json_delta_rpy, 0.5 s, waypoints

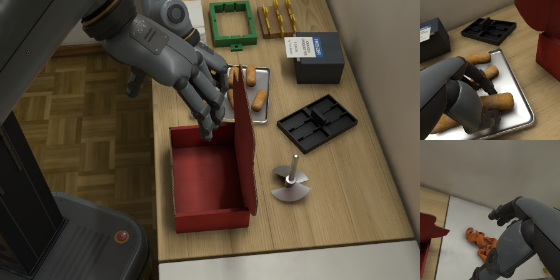R 495 -102 1276, 0 0 -100, 100 0 0, 96, tips 17 -13 122, 29 106 123, 6 107 125, -18 107 121. L 391 297 844, 7 -36 -93, -94 -35 7, 9, tips 16 -28 123, 25 -64 124, 6 -44 67, -13 -40 59. Base. Camera 703 -508 1774, -22 57 -79, 93 36 -1

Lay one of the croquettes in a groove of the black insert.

{"right": {"position": {"x": 0.8, "y": 0.0, "z": 0.0}}, "left": {"position": {"x": 22.2, "y": -2.2, "z": 50.0}, "rotation": {"roll": 0.3, "pitch": -0.2, "yaw": 0.1}, "grip": 0.00, "thumb": {"thumb_x": 1.7, "thumb_y": -2.1, "thumb_z": 0.0}, "index": {"index_x": 0.0, "index_y": 1.0, "index_z": 0.0}, "middle": {"middle_x": 0.0, "middle_y": 0.0, "middle_z": -1.6}, "ring": {"ring_x": -0.1, "ring_y": -1.9, "ring_z": 0.2}}}
